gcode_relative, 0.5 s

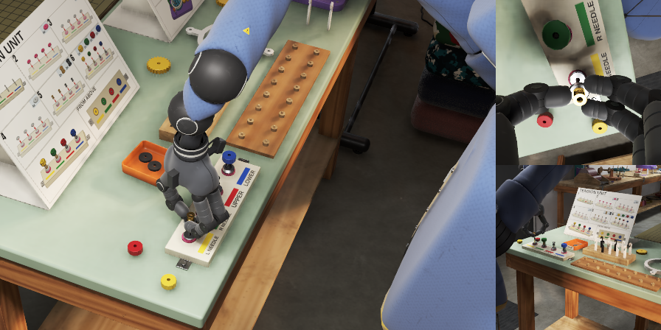R 535 238 927, 0 0 -100, -99 16 0, 11, tips 0 -19 158, 15 15 161, -15 15 161. Base. Camera -86 1071 2071, 37 -62 -69, -82 -56 6

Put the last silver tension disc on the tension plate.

G91 G1 X-0.2 Y0.3 Z-9.0 A0.0 B0.0 C0.0 S0.0
